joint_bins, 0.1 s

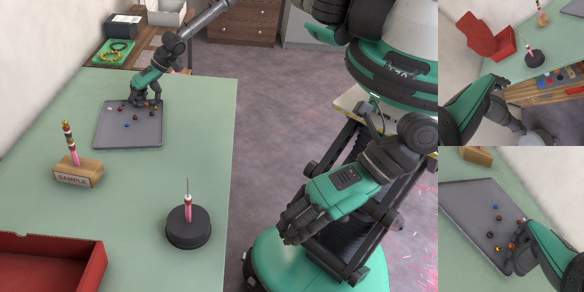R joints 100 110 -123 95 76 -24 16, 338 -621 1, 0 1 -100, 93 -36 0, 9, tips 17 30 107, 18 64 108, 7 44 74, -9 40 65, -21 39 59. L joints 60 46 -60 127 47 -77 41, 437 52 147, 1 -1 -100, -86 51 -1, 96, tips 15 12 123, 21 -106 124, 4 -106 125, -13 -107 122, -28 -104 102. Torso joints 262. Camera 829 191 617, -55 -54 -64, -72 69 5

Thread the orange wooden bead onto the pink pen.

128 128 128 128 128 128 128 3 128 128 128 128 127 128 128 128 128 128 128 128 128 128 128 128 128 128 128 128 128 128 255 128 128 128 128 128 128 128 128 128 128 128 128 128 128 128 128
